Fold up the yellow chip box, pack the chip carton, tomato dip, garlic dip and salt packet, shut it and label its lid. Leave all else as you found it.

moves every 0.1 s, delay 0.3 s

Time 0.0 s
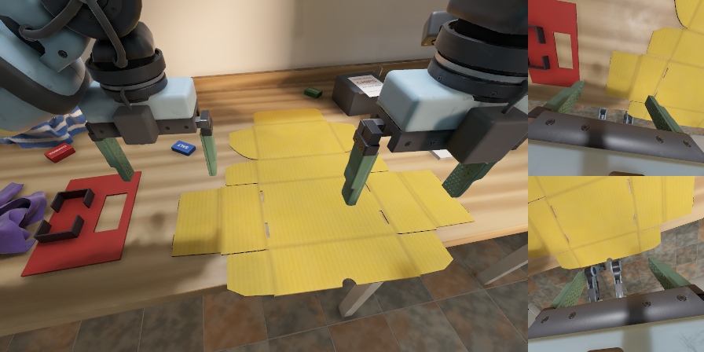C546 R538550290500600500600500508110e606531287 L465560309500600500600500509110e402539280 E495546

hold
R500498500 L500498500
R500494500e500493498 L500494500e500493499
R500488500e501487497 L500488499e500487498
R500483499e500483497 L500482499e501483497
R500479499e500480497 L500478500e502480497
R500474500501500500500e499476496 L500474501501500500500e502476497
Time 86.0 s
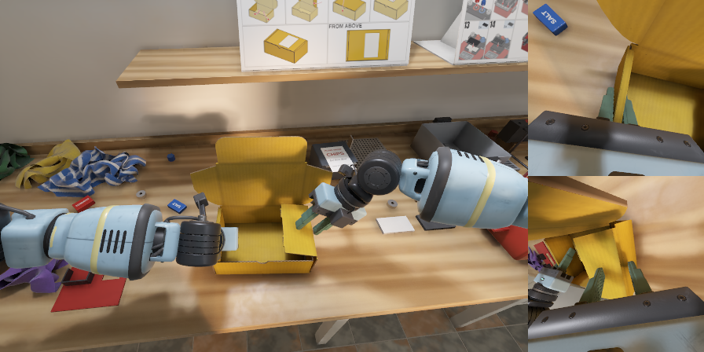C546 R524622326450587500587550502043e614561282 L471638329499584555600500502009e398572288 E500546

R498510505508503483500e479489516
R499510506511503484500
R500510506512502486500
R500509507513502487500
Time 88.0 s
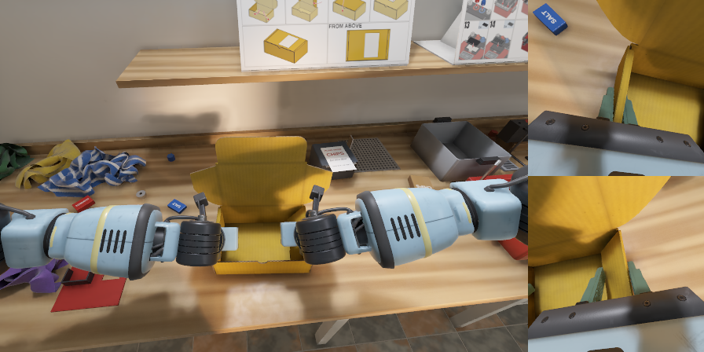C546 R522632331499581558600500502037e595560294 L471638329499584555600500502009e398572288 E500546

R507505504500500499496 L499519502
R505505504
R505505504500501499496
R504506504
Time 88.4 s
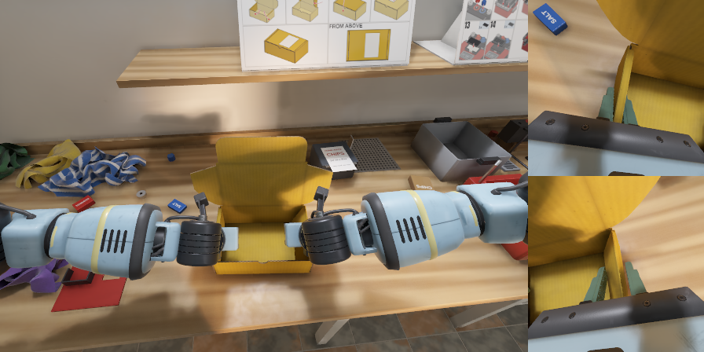C546 R524633331497582558600501503030e597561293 L471638329499584554600500502009e398572288 E500546

R504505504499501499496
hold
R504503503500501499496
hold
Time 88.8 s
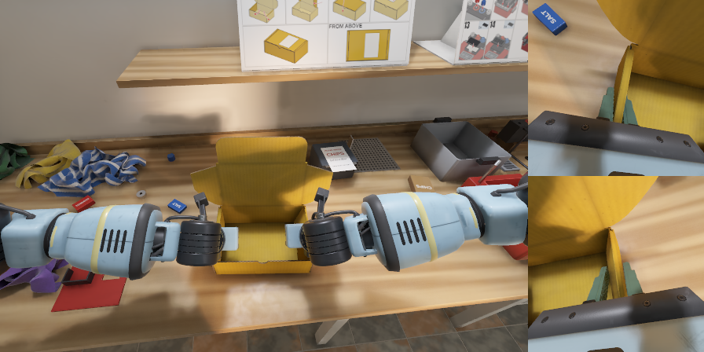C546 R524634332497581558600501503023e597562293 L471638330499584554600500502009e398572288 E500546

R503503503500501499496
hold
R503502503500500499496
hold
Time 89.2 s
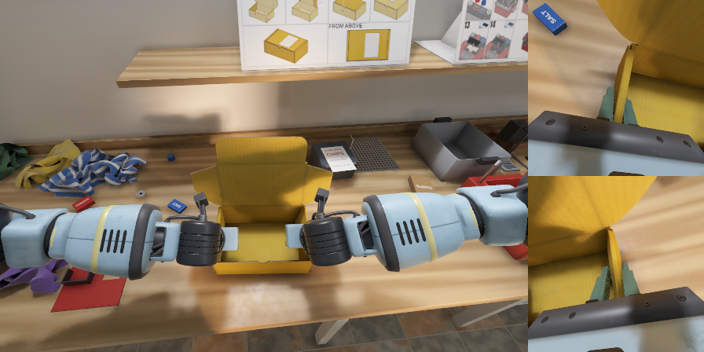C546 R525634331497582558600501503021e597562293 L471638329499584554600500502009e398572288 E500546

R502502503499500499496
hold
R502502503500500500496
R501502503500500500505
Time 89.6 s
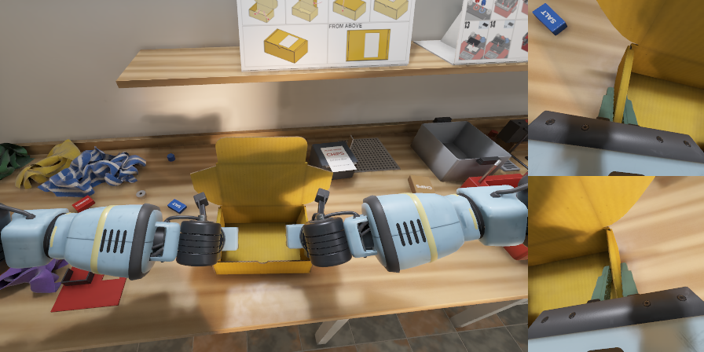C546 R525634331498581558600500503017e597562293 L471638329499584554600500502009e398572288 E500546

R501502503
R501502503499500499505
hold
R500502503500500499505
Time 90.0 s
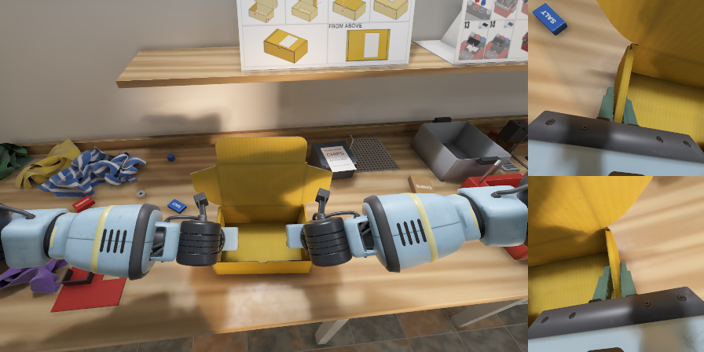C546 R525634332498581558600501503015e597562293 L471638329499584554600500502009e398572288 E500546

hold
hold
R499502503500499500505
hold
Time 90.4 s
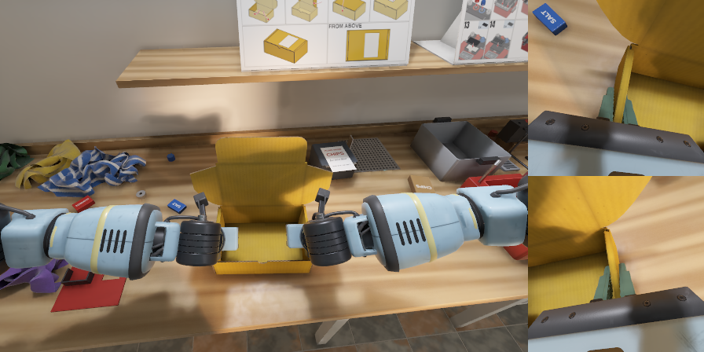C546 R525634332499582558600500502012e597562293 L471638329499584554600500502009e398572288 E500546

hold
R499502502499499500505
hold
hold
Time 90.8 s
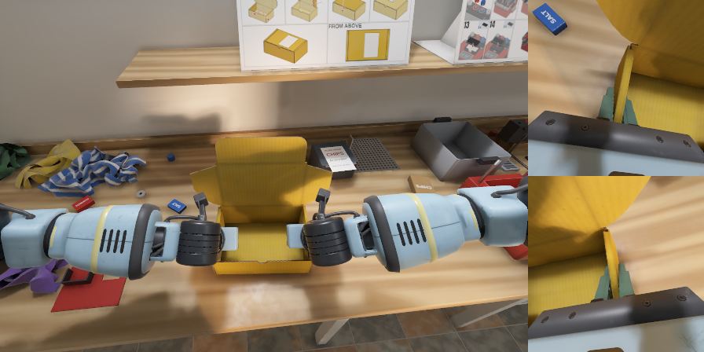C546 R526634332499581558600500502010e597562293 L471638330499584554600500502009e398572288 E500546

hold
R498502502499499500505
hold
hold
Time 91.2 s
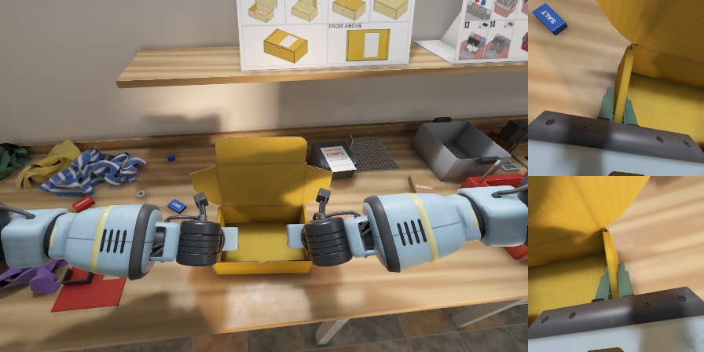C546 R526634332499581558600500502009e597562293 L471638329499584554600500502009e398572288 E500546

R498502502499499500508
R498503502
R498506502
R498509502
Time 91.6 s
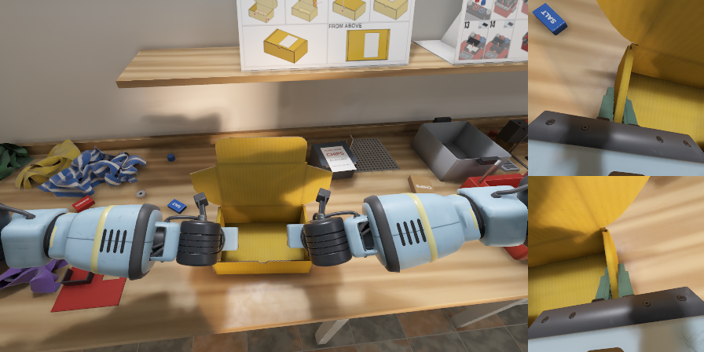C546 R526634332499581558600500502009e597562293 L471638329499584554600500502009e398572288 E500546

R498512502
R498514502
R498515501
R498517501
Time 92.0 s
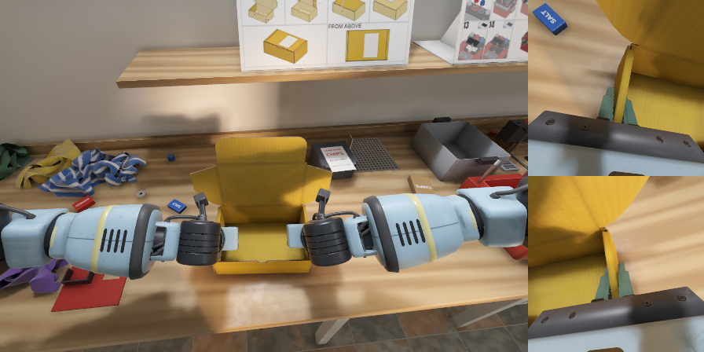C546 R526635332499581558600500502010e597562293 L471638330499584554600500502009e398572288 E500546

R498518501
R498518502
R498517502
R498516502501498500508
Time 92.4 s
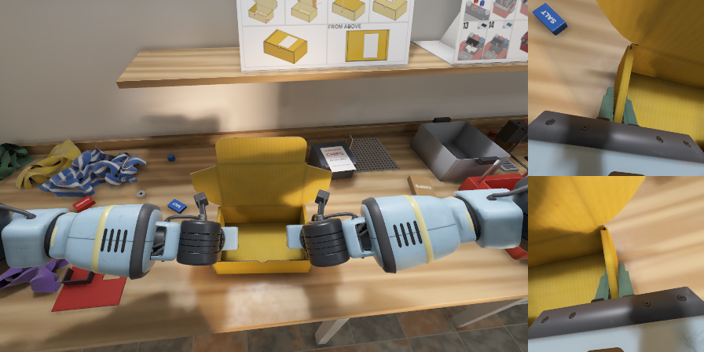C545 R526636332500581558600500501010e597563293 L471638330499584554600500502009e398572289 E500546

hold
hold
hold
hold
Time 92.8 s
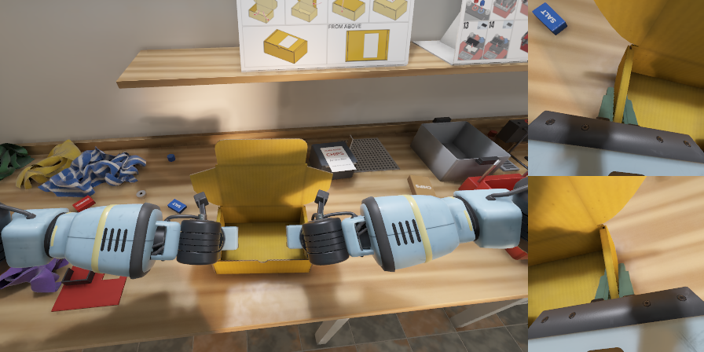C545 R526637332500583556600500501010e597564293 L471638330499584554600500502010e398572289 E500546

R498515503
R498516503502498500540 L499518502505500500540
R498516503502498500540 L499518502505500500540
R498516503502499500540 L499518502505500500540
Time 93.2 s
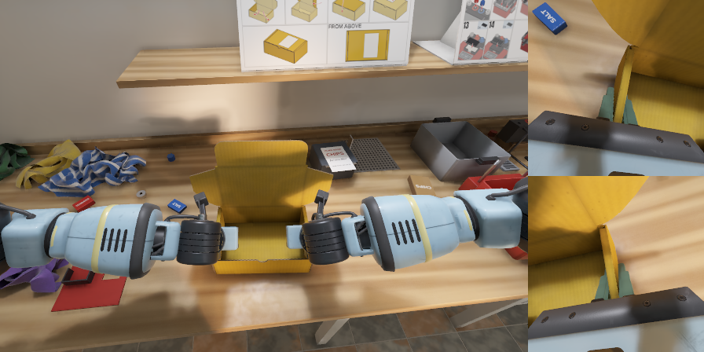C545 R526637332500583556600500501010e597564293 L471638330499584554600500502009e398572289 E500546

R499516503503500500540 L499518502505500501527
R499515503504500500540
R500515503504500499530
L498519502504500501500
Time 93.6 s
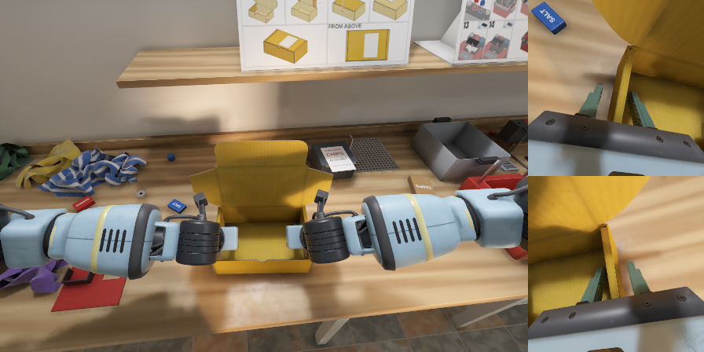C546 R525637332498584555600501503047e597563293 L471638330500584554600499502054e397572288 E500546

hold
hold
hold
R500510502502501498500 L498513501503500501500
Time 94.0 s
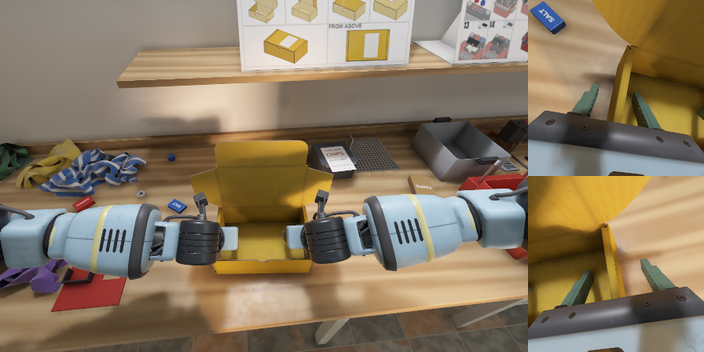C546 R525637332497583555600501503084e598563292 L471638330500584554600498502059e397572288 E500546

R500495498497501498500 L498498498499500501500
R500477495494501499500e502482503 L498480494495499501500
R500462493492501499500e503471503 L500463493494499500500e497476505
R503460490490500499500e505470501 L498459492491500500500
R511462492489501499500 L491463494490501500500
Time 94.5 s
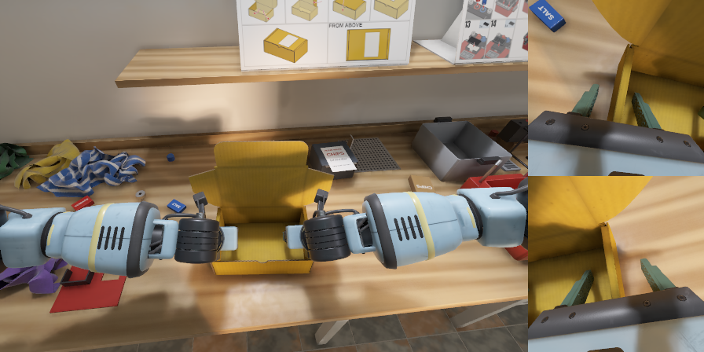C546 R525637330498585552600501503084e598562292 L471638328500586552600499502059e397571288 E500546

R520466496491502500500 L481469499491503500500
R533471501494502500500 L466479507495506500500
R543477504497502500500 L456489512498508500500
R547479506498502500500e535485474 L452493514500508500500e464488471
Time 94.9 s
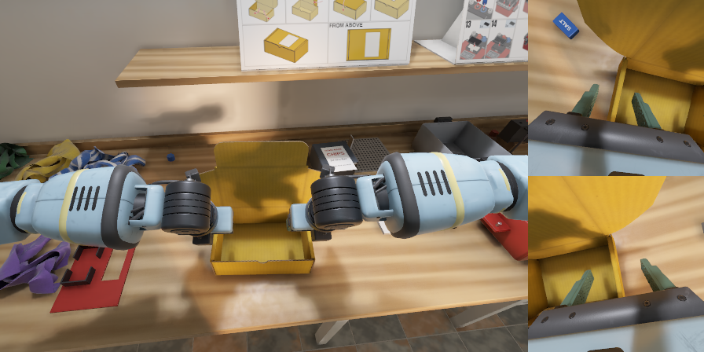C546 R527619326499592538600500502084e601550292 L469620325500592539600499502059e394560289 E500546

R547480507499503499500 L451494514500508500500e467488470
R547482510499503499500 L451494514500508500500e471490470
R547486513498503500500 L451495515500508500500e475492471
R546491519498503500500 L451494515500508500500
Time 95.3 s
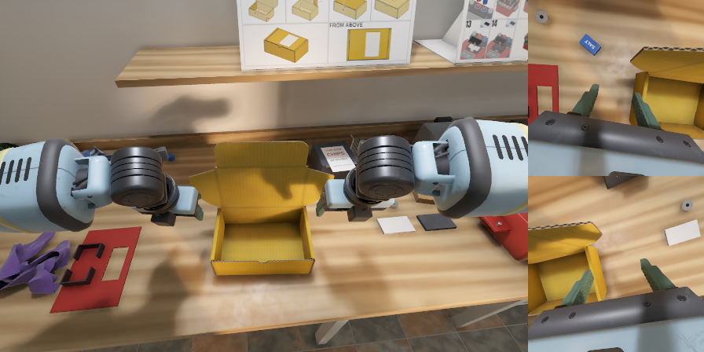C546 R545607328500594533600500499084e616542282 L451613329504594535600499491059e379554279 E500546

R545497524499503500500 L451494515500508500500
R544501527499503500500 L451494514500508500500
R544502529499503499500 L452494514500508500500
R543502529499502499500 L452493515500508500500
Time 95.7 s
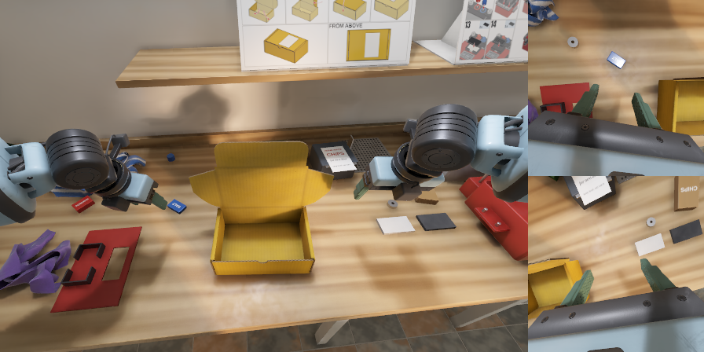C546 R563600332501595532600500495084e626539271 L432610335508594535598499480059e368550266 E500546

R543501529499502500500 L451494515500508500500
R543501529499503500500e497499504 L452494514501508500500
R543502529499503500500e495499507 L451494514501508500500
R543501529499503500500e493501509 L451493515500509501500e501496502
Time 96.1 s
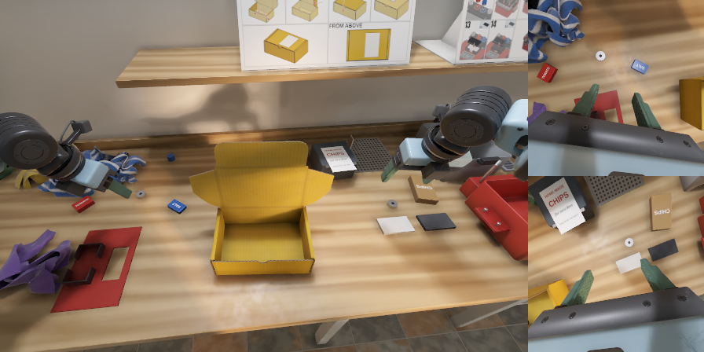C546 R585599346503595530600500491084e629541268 L408606342513593533594499467059e362549258 E500546

R543502529499503499500e490503512 L452493514500509501500e503496506
R543502529500503499500e486503516 L453493515501508500500e505498509
R539509526 L455501513501507500500
R529521520501502500500 L466516510503506498500
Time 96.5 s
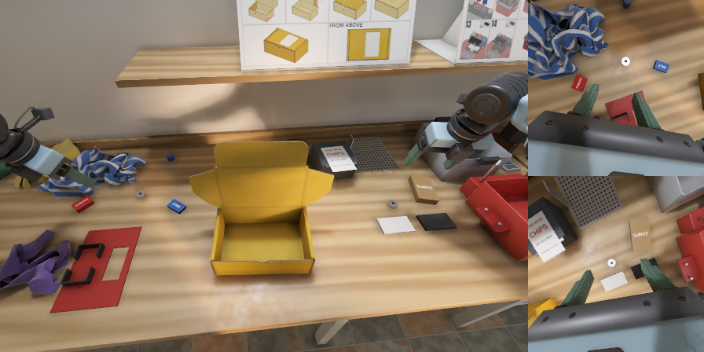C546 R604599359503596528599501487084e627541271 L386603349517593532589499455059e361548256 E500546

R518537512502501499500 L479534506505504497500
R508544506503500499500 L490542503506501497500
R502546501503500499500 L498545500506500497500
R500547499503500499500 L500546499507500496500
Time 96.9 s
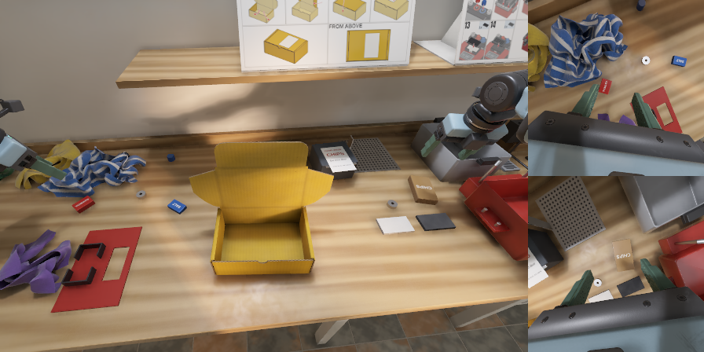C546 R619602370504596528599500484084e621545278 L369602354521592532585499447059e364549260 E500546

R499541499503500499500e498516500 L500541499506500497500
R499523499502500500500 L499523500e502508500
L500506500501500499500e500499501
Le500498500
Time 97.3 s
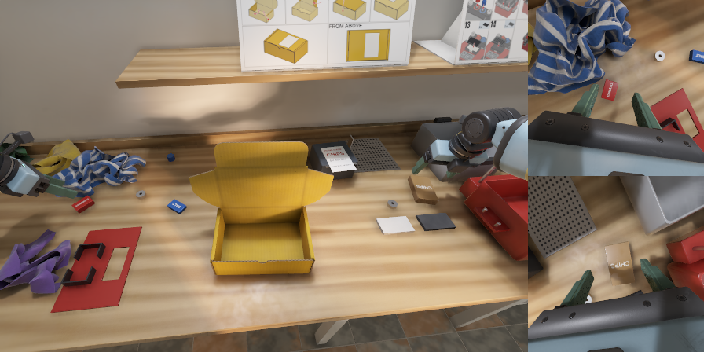C546 R623623372506595532599500484084e619554279 L365623355528587540583499444059e365558259 E500546

hold
R500500501
hold
L500501500
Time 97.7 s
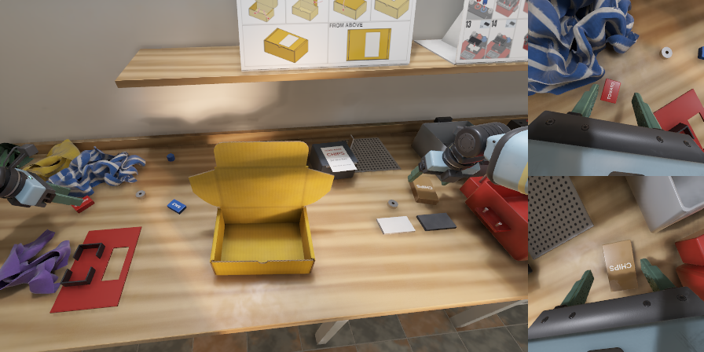C546 R623629371506594534599500483084e619556279 L365629355529586543583499444059e365560259 E500546

hold
hold
R500500499 L500500499
R500500498 L500500498
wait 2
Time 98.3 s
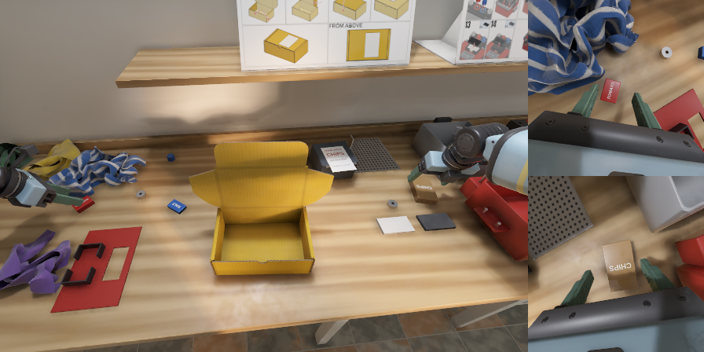C546 R623629372506594534599500483084e618556279 L365629355529585543583499444059e365560259 E500546

hold
R503511501500503500500 L497510501500503500500
R505521501500505500500 L493520502500507500500
R504525500 L495525502
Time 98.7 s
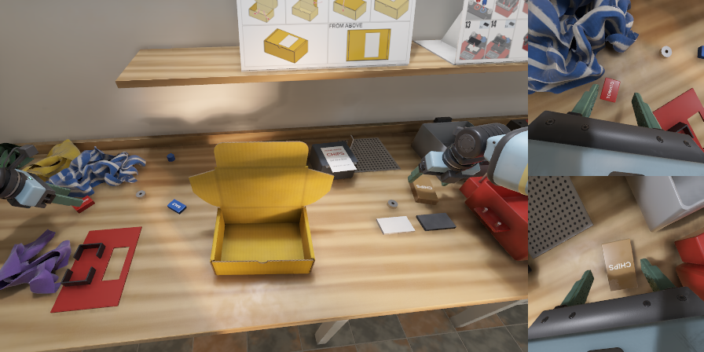C546 R623629371506594534599500484084e619556278 L365629355529586543583499444059e365560259 E500546

R501520500 L499521501
R500512499 L500513499
hold
hold
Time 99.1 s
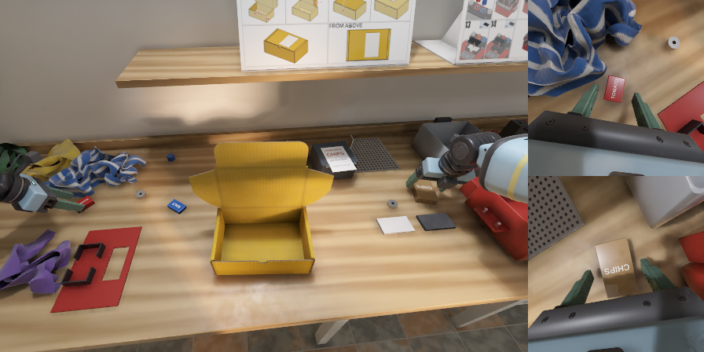C546 R624636371507594533598500479084e616560280 L363636355532585541579499439059e368565263 E500546

hold
R500501500500500500496 L500500500500500500496
L500500500
R500500500500500500496 L500500500500500500496
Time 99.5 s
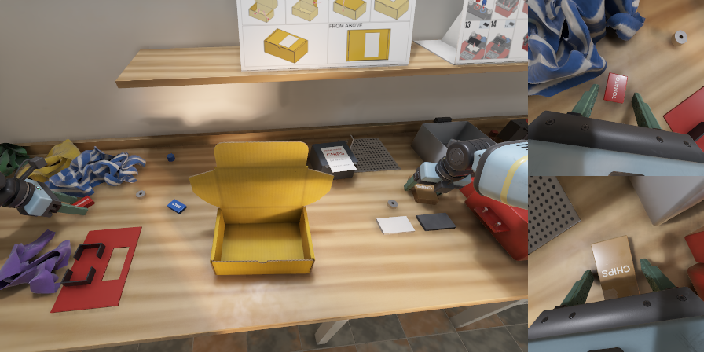C546 R624639371507594534598500479084e615562280 L363639355532585541580500439059e370566264 E500546

L500500500500500500496
R500500500500500500496
L500500500500500500496
R500500500500500500496
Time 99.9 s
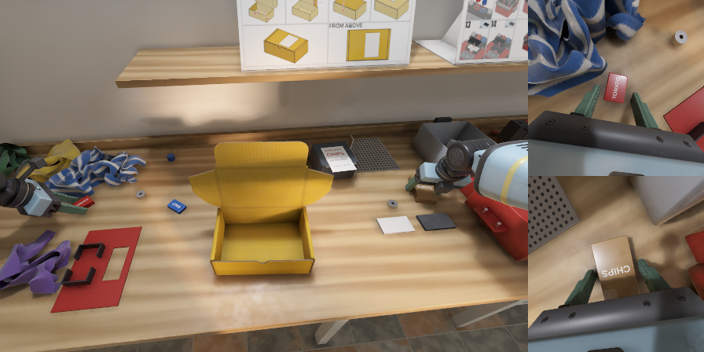C546 R624639371507594534598500479076e615562280 L363639355532585541580500439054e369566264 E500546

L500500500500500500496
R500500500500500500496
L500500500500500500496
R500500500500500500496
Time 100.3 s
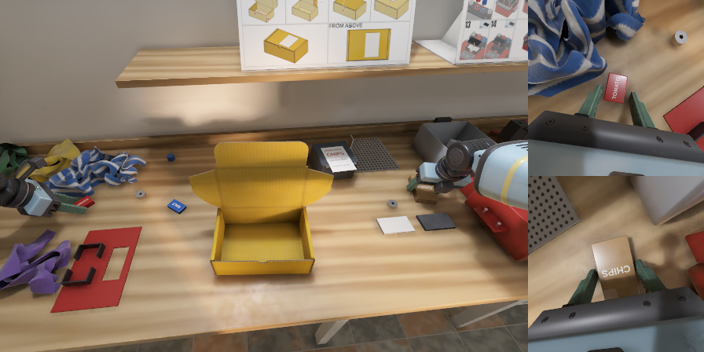C546 R624639371507594534598500479068e615562280 L363639355532585541579500439047e369566264 E500546

L500500500500500500496
R500500500500500500496
L500501500500500500496
R500500500500500500496
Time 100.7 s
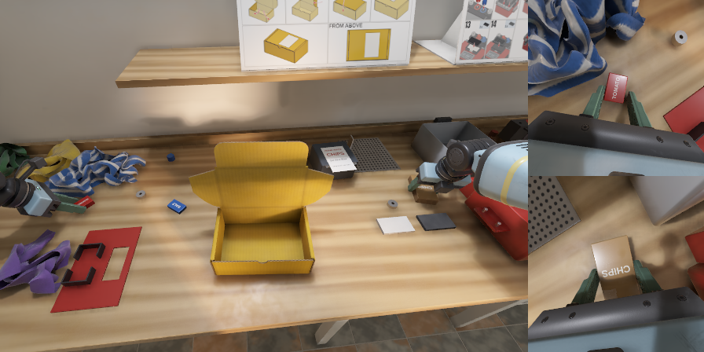C546 R624639371507594534598500479060e615562280 L363639355532585541579500439039e369566264 E500546

L500501500500500500496
R500500500500500500496
L500501500500500500496
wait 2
R500483501 L500484500
R500464501 L500466500499500501500
R500451500499500500500 L499454500498500502500
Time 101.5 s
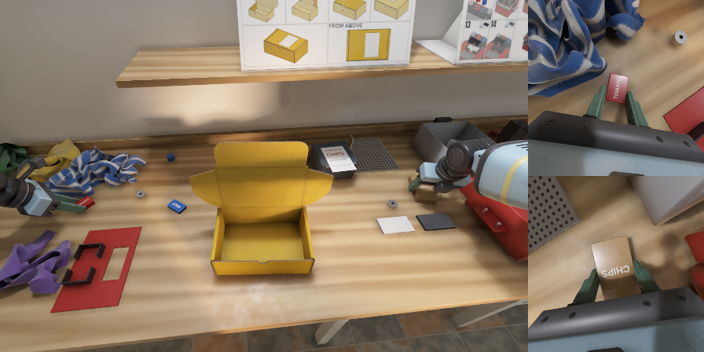C546 R624639371507594534598500479058e615562280 L363639355532585541579500439033e369566264 E500546

R501449499497500500500e507473498 L500453499496501503500e493475497
R501447501497501501500e503472501 L500450501494500504500e496474501
R498448500496500501500 L502450500493500504500e499476503
R487454494 L509454497493498504500e498478500
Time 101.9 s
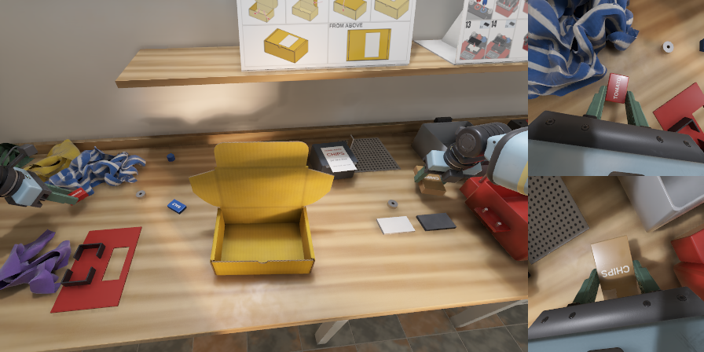C546 R624626371507594533598500479058e619555278 L363626355530587540580500439033e366560261 E500546

R475463487498499500500 L517461493494495504500
R465480479499498500500 L530478487496492503500
R456493475500497500500 L542495482498490501500
R453500473500497500500 L547504479499489500500
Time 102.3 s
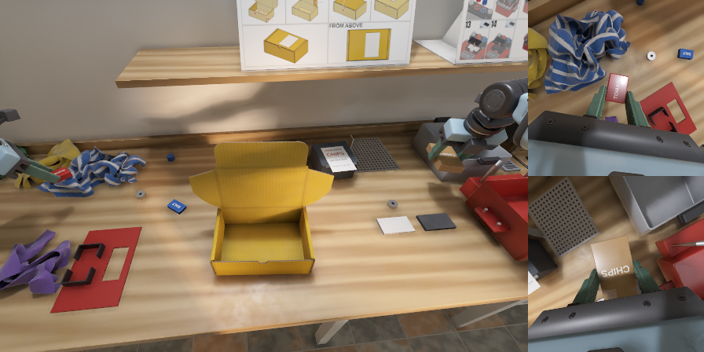C546 R622603370506596529598500479058e621544277 L365605354525592532580499440033e364549261 E500546

R452500474500497501500e506495492 L547504480499488500500
R452500474500497501500 L547505480499488500500
R451500473500497501500 L547505480499488500500
R451501473500497500500 L547506479498488500500
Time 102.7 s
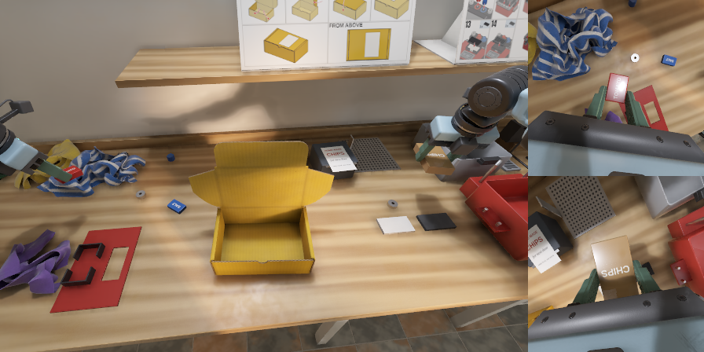C546 R604598360506596529599499483058e626541272 L381600347517593531588500453033e360547254 E500546

R452499473500497500500 L547504480498488499500
R452500474500497501500e493495508 L547504480499488499500e506499513
R452500474500497501500 L547505480499488500500e508498517
R451500474500496500500 L547504480499488500500
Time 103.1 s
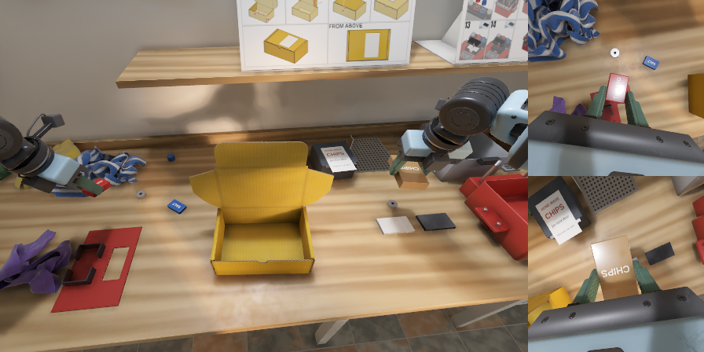C546 R583599348504596529599499487058e627540271 L402602338510594532595500470033e360547253 E500546

R451501475501496500500 L547504479499488500500
R450505479501497500500 L547505479498488500500
R449509484500497501500e471501525 L543505481498489500500
R448513490500497501500e465502527 L527503489499493500500
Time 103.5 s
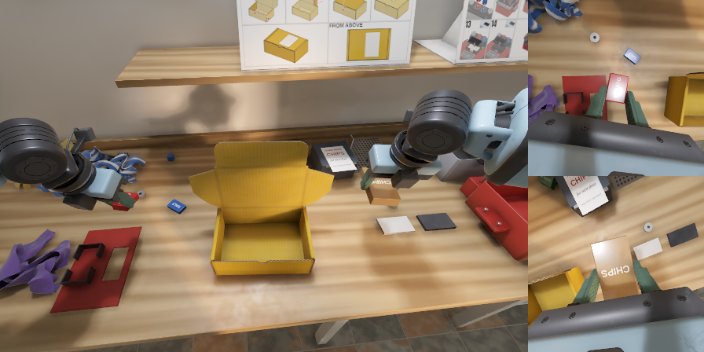C546 R561598336503595530600500492058e622538276 L423604329505594532599499487033e363547260 E500546

R448516494500497500500e461506527
R448517495500497500500e457509526 L500500499
R448518495501497501500e457511522
R454522496501497501500e459514518
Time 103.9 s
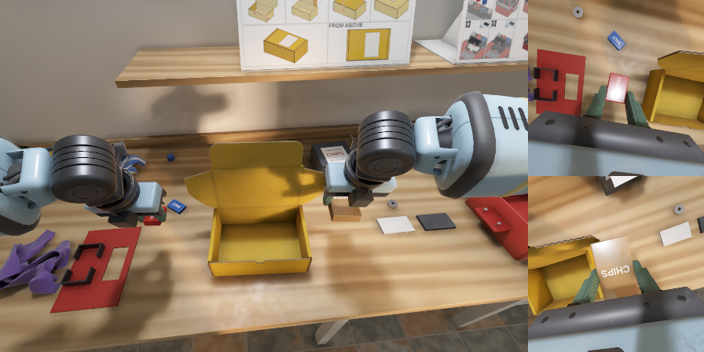C546 R539602329501595530600500497058e610539286 L440606322499595531600500502033e371549271 E500546

R462527497501497500500
R476536498502498500500
R489540499
R497542499502500501500e493524499
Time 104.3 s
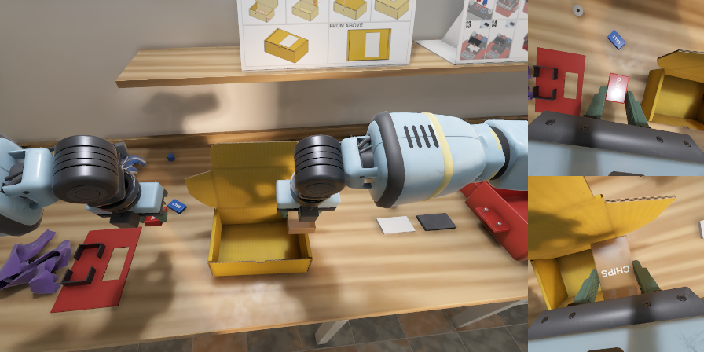C546 R517611327500595531600500501058e591543297 L440606321500595531600500503033e371549271 E500546

R500539499502500501500e495521498
R501530499e497517498
R501521499e498512499
R500510500
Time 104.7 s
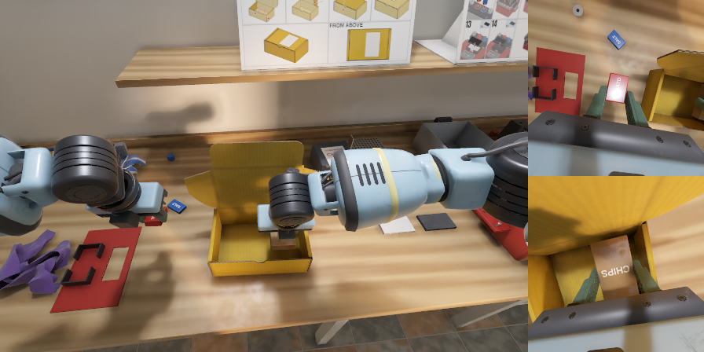C546 R510626327500595533600499503058e583554298 L440606321500595531600499503033e371549271 E500546

R500502500
hold
hold
R500500500500500500510
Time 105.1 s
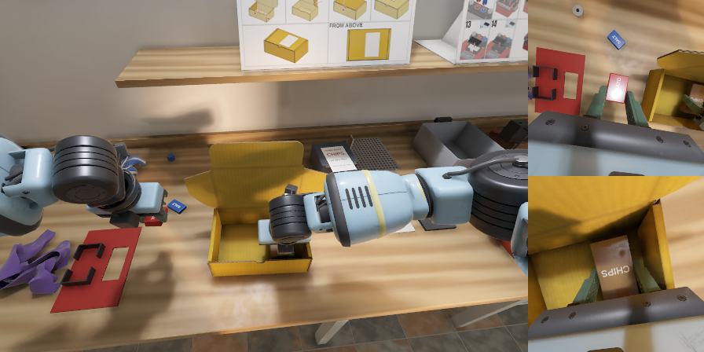C546 R510638327499594534600500503058e582560298 L440606321500595531600499503033e371549271 E500546

hold
hold
hold
hold
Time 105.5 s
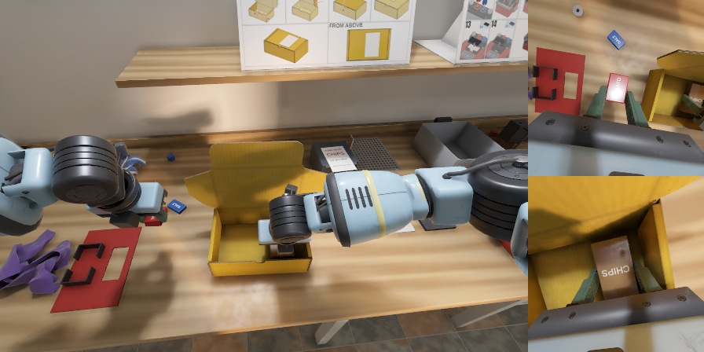C546 R510638327499594534600500503067e582560298 L440606321500595531600499503033e371549271 E500546

hold
R500496500 L503501501
R500477501 L521503506
R501456501499500500500 L539506510500499500500e532503533
R506449501497500499500 L548508512e540504537
R512451501497500499500 L549508512501499500500e542506534
R526460502497501500500 L549508512501499500500e543507530
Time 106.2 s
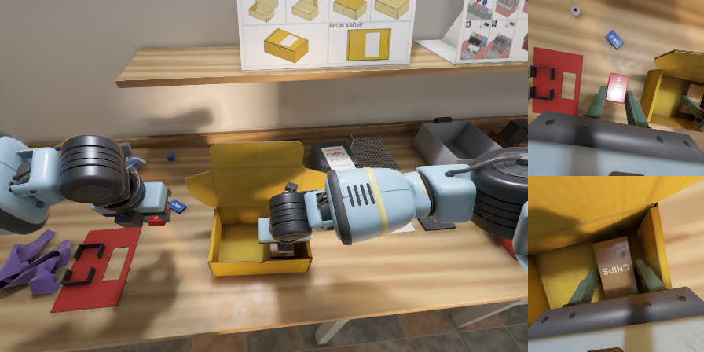C546 R510633327499594534600500503068e583557298 L444607323500595531600499503033e374550274 E500546

R540471502497501500500 L547509512e543508526
R548479502 L542516510502500500500e538511519
R550483502498500500500 L533525508504499500500e531516512
R551483503497501500500 L519532505506499500500e519519505
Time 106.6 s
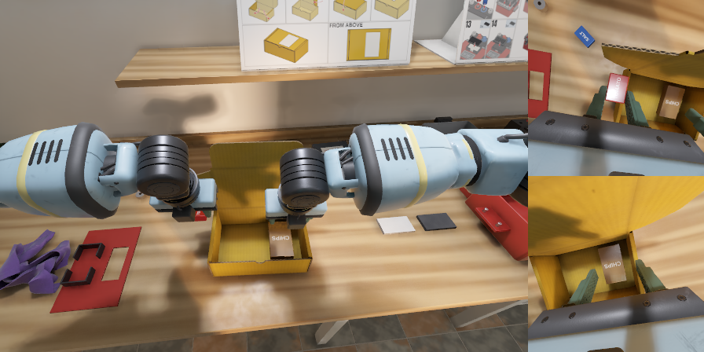C546 R516613327499595531600500502068e591545297 L465610328499595531600500505033e393552289 E500546

R551484502497501499500 L507537501507500500500e508521499
R551484502497501499500 L501537500508501500500e502521496
R551484503 L500533500507501500500e502519496
R551485502498501500500 L500527499e502516497
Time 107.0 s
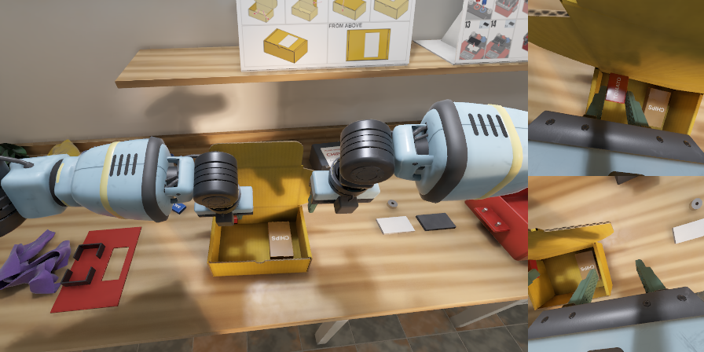C546 R538604328499596528600501502068e610540287 L480620332498593536600500506033e406558295 E500546

R551484502497501499500 L500518499e502510498
R551484502497501499500 L499509500
R548485502 L499503500
R529491501499500500500
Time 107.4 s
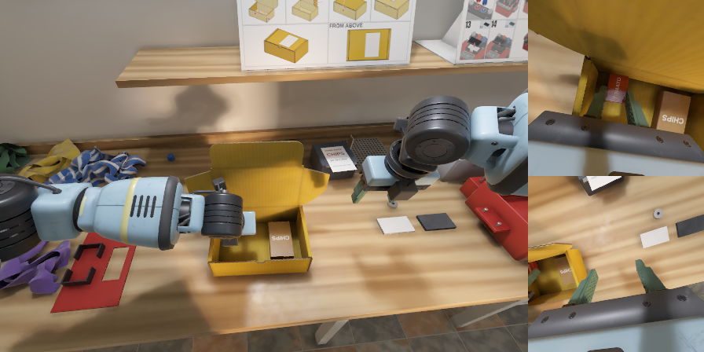C546 R560597329499597524600500501068e625537273 L480635332498590544600500505033e408567294 E500546

R510497501
R500500501
hold
hold
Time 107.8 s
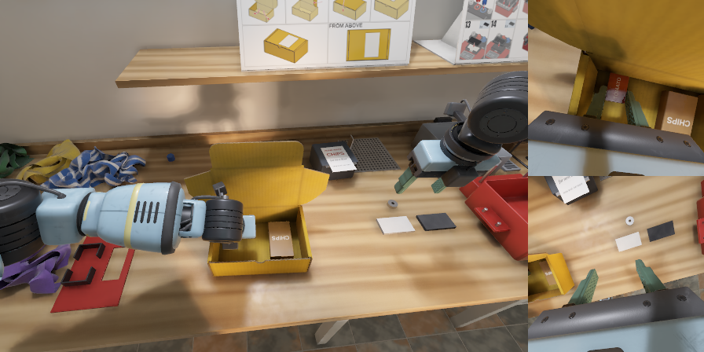C546 R579591329500598522600500500068e633537262 L480637332498590544600500505033e408568293 E500546

hold
L500500500500499500510
hold
hold
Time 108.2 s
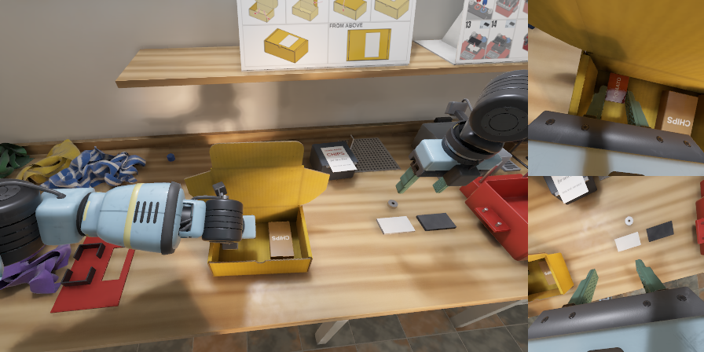C546 R579591329500598522600500500068e633537262 L480637331498590544600500505033e408568293 E500546

hold
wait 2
L500489501498501500500
L500468501495500500500
L498453500492500499500e493472505
